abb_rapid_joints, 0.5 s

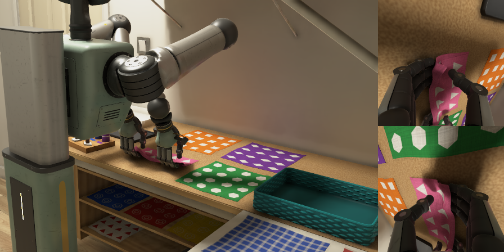R joints 112 9 -127 142 -66 -31 35, 380 -96 810, 41 2 -91, -91 -3 -41, 29, tips 0 -24 145, 23 22 147, 0 23 147, -23 22 147. L joints 110 4 -124 141 -70 -28 45, 368 85 808, 40 1 -92, 92 2 40, 29, tips 0 24 145, 23 -22 147, 0 -23 147, -23 -23 147. Torso joints 648. Base. Camera -742 -1072 1373, 74 61 -28, 64 -77 3
T_ROB_R: MoveAbsJ [111.6,9.0,-127.3,141.7,-65.5,-31.3,34.6], vmax, fine, tool0;
T_ROB_R: g_MoveTo 29.2;
T_ROB_R: Set_thumb [0.0,-24.1,144.9];
T_ROB_R: Set_index [23.0,22.1,146.8];
T_ROB_R: Set_middle [0.0,22.8,146.7];
T_ROB_R: Set_ring [-23.0,21.9,146.8];
T_ROB_L: MoveAbsJ [110.0,4.2,-124.3,141.1,-70.4,-28.4,44.5], vmax, fine, tool0;
T_ROB_L: g_MoveTo 29.1;
T_ROB_L: Set_thumb [0.0,24.2,144.9];
T_ROB_L: Set_index [23.0,-22.4,146.7];
T_ROB_L: Set_middle [0.0,-22.7,146.5];
T_ROB_L: Set_ring [-23.0,-22.6,147.0];
Set_torso [648.3];
Set_base [0.0,0.0,0.0];

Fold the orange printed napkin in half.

T_ROB_R: MoveAbsJ [112.2,13.8,-124.9,141.3,-62.5,-22.4,28.2], vmax, fine, tool0;
T_ROB_R: g_MoveTo 30.0;
T_ROB_R: Set_thumb [0.0,-24.2,145.0];
T_ROB_R: Set_index [23.0,23.3,146.4];
T_ROB_R: Set_middle [0.0,22.7,147.4];
T_ROB_R: Set_ring [-23.0,22.3,146.9];
T_ROB_L: MoveAbsJ [110.1,9.3,-121.8,141.1,-66.9,-21.3,38.1], vmax, fine, tool0;
T_ROB_L: g_MoveTo 29.3;
T_ROB_L: Set_thumb [0.0,24.4,144.9];
T_ROB_L: Set_index [23.0,-22.7,146.8];
T_ROB_L: Set_middle [0.0,-22.8,146.4];
T_ROB_L: Set_ring [-23.0,-22.7,146.9];
Set_base [0.0,-0.1,0.0];
